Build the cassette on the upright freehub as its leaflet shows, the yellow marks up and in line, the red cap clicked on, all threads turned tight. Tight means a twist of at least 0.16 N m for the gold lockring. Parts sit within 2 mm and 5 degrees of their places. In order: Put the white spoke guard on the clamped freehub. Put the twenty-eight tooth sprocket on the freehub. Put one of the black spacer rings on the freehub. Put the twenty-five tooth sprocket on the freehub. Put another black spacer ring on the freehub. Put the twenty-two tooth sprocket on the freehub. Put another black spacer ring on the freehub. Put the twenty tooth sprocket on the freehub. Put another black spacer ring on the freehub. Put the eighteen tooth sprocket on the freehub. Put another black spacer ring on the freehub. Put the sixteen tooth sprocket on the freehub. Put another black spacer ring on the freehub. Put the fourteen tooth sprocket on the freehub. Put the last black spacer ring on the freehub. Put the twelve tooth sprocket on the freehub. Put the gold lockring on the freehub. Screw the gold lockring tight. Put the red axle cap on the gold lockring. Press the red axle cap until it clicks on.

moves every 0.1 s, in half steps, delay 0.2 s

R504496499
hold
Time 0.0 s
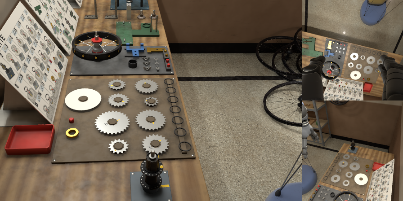C538 R537577513500600500525500403153t500408677i515590678m485590678e617469586

hold
R503498497
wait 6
B501501504
B504503515
B508507529
B511510542
B514512553
B517515563
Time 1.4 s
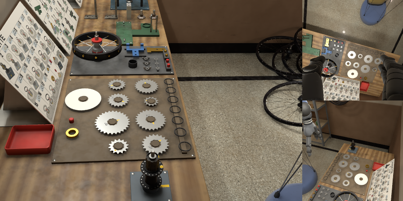C538 R534577502500600499530499405153t500408677i515590678m485590678e609469579

B519517570
B519517572
B519518573
B518517569
B516515563
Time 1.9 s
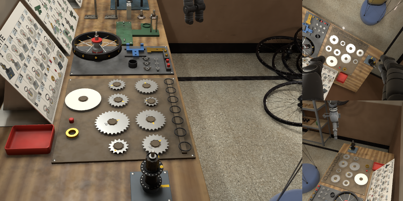C538 R522577443500600500552500414153t500408677i515590678m485590678e578469536

B514512554
B511510542
B508507528
B504503513
hold
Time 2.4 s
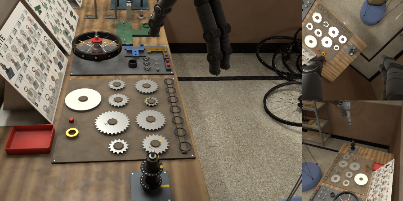C538 R525577388500600500569500428153t500408677i515590678m485590678e559469492

hold
hold
R503498494
hold
hold
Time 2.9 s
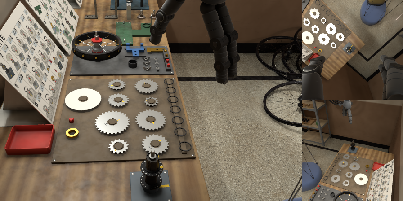C538 R525577384500600500571500429153t500408677i515590678m485590678e557469487

hold
hold
R496496510t500507500i500494500m500494500
R487498521t500512500i500488500m500488500
R470498541500498500500t500511500i500489500m500489500
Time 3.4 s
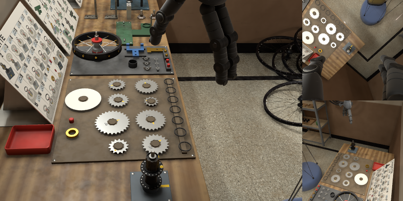C538 R525577383500600500571500429153t500408677i515590678m485590678e557469487

R455496559501496501500t500509499i500490499m500490499e516490533
R443496574501496501500t500507500i500489500m500489500e520488537
R439494583500496500500t500506500i500489500m500489500
R436498586500496500500t500506500i500495500m500495500e514502540
R435498585501496501500t500506500i500496500m500496500e520488525
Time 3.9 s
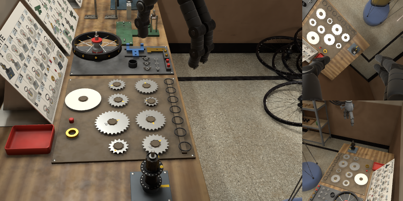C538 R515577396500600500572500431128t500424677i515573678m485573678e560468495

R433494583503496503500t500507500i500496500m500496500e513494524
R435494582503496503500t500501500i500495500m500495500e504508527
R435498585501496501500i500498500m500498500e500514525
R433498586501496501500t500502500
R433500586501496501500t500508500i500494500m500494500
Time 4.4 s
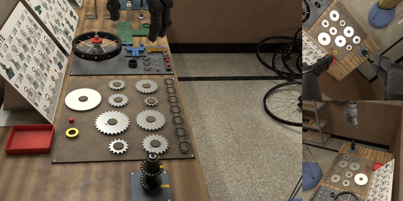C538 R496577419501600500575499434110t500432677i515565678m485565678e564468505

R436504583503496503500t500503500i500500499m500500499
R436508583503496503500t500505500i500496500m500496500e501496493
R436512583501496501500t500498500i500503500m500503500e499494487
R439518581500496503500e487510493
R439528581501496504500e477526497
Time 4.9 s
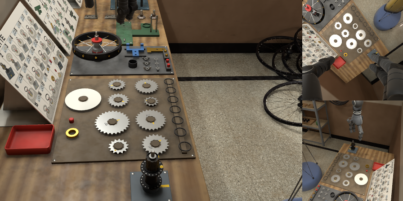C538 R477579443501600499578499437103t500436677i515562678m485562678e565470510

R441540579503496503500e472536497
R443550574501496501500
R450564564501496501500
R460574551500496503500
R473574535500496503500
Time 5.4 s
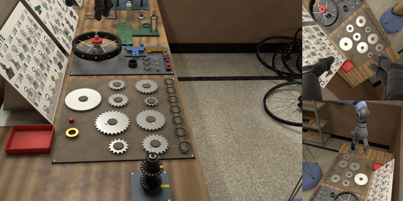C538 R461587463501600500580499440107t500435677i515564678m485564678e560475509

R487566521500496503500
R497550508
R503536503500498503500
R504518499
R504508499
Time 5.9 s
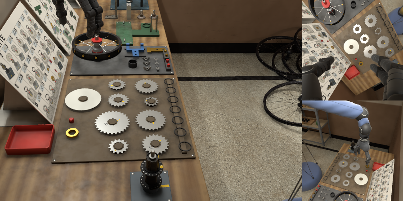C538 R452608474501600500582499443107t500435677i515564678m485564678e554486511

R503502500
hold
hold
hold
hold
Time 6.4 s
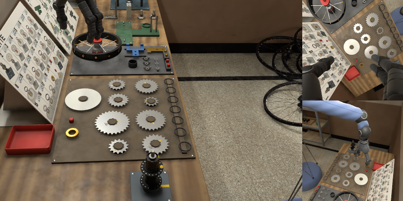C538 R452611474500600500583500444107t500435677i515564678m485564678e553487512

hold
R507494499
R508492497
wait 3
R503498500
R503506500e489518489
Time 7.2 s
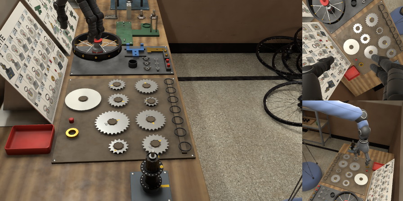C538 R452611474500600500583500444107t500435677i515564678m485564678e554487512

R504518499e490530490
R506530500e492544492
R504538501e492552492
R503546500e489558492
R503550500e487558493
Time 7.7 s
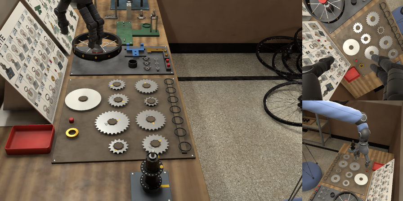C538 R452615474500600500583500444107t500435677i515564678m485564678e554491512

R504544499e490554493
R506538500e490552493
R506536500e490552493
R503538500e490552493
R503536500e490550490
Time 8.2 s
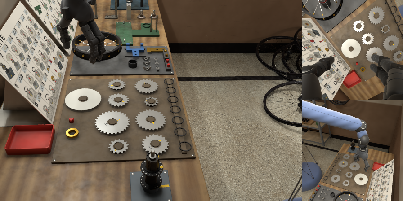C538 R452630474500600500583500444107t500435677i515564678m485564678e553504512

R503538500e490552490
R503538500e492552492
R504538501e492550492
R506536500e492550492
R504540499e490554493
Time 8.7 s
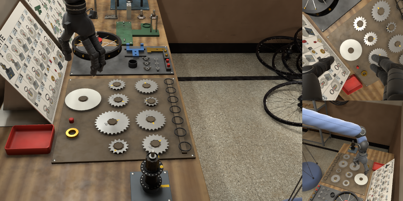C538 R452641474500600500583500444107t500435677i515564678m485564678e553516512

R503538500e490552493
R503536500e490550493
R503532500e492548492
R503526500e493546490
R504516499e494536492
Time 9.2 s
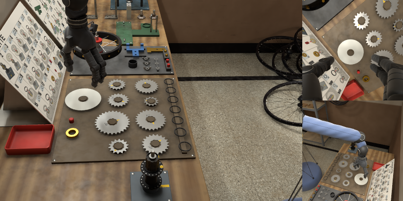C538 R452653474500600500583500444107t500435677i515564678m485564678e553527512

hold
hold
R504496501
hold
hold
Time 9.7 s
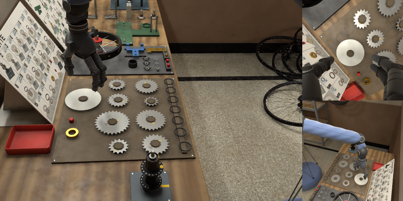C538 R452656474500600500583500444107t500435677i515564678m485564678e554532512

R500506500
R499516499
R497534500
R494546500501500501500
R496548501
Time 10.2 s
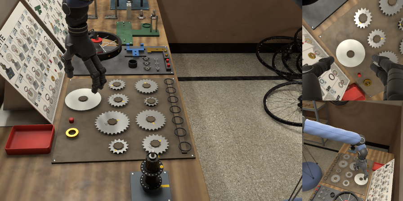C538 R452658474500600500583500444107t500435677i515564678m485564678e553534511

R497540500500500500500
R500528500
R503520500
R506512500
R504506499
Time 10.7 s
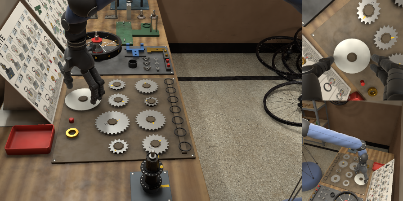C538 R450671474500600500583500444107t500435677i515564678m485564678e549540510

hold
hold
hold
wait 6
R504506501
R504514501
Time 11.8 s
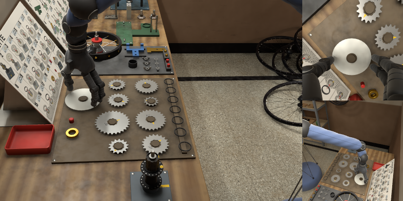C538 R450673474500600500583500444107t500435677i515564678m485564678e548541510

R503514500
R503506500
R503502500
hold
Rt500500499
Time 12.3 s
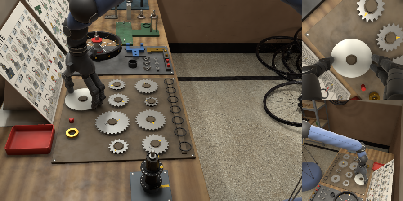C538 R450675474500600500583500444107t500435677i515564678m485564678e548543510

Rt500506499i500496500m500496500
Rt500506500i500495500m500495500
hold
Ri500494500m500494500
Rt500498500m500494500
Ri500494500
Rt500499500i500499500m500499500
Rt500506501i500496501m500496501
